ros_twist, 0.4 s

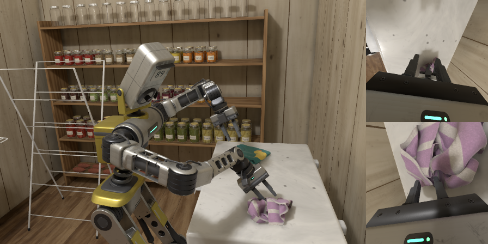R 584 -60 893, 63 7 -77, -74 -23 -63, 34. L 430 135 1058, 44 -9 -89, 89 -6 44, 40. Base. Camera 570 -1160 1535, -26 92 -30, 97 26 -4

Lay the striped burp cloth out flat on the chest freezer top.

right_twist: {linear: {x: 0.001, y: 0.000, z: 0.001}, angular: {x: 0.00, y: 0.00, z: 0.00}}
right_gripper: {position: 0.028}
left_twist: {linear: {x: 0.000, y: 0.000, z: 0.000}, angular: {x: 0.00, y: 0.00, z: 0.00}}
left_gripper: {position: 0.040}
cmd_vel: {linear: {x: 0.000, y: 0.000}, angular: {z: 0.000}}
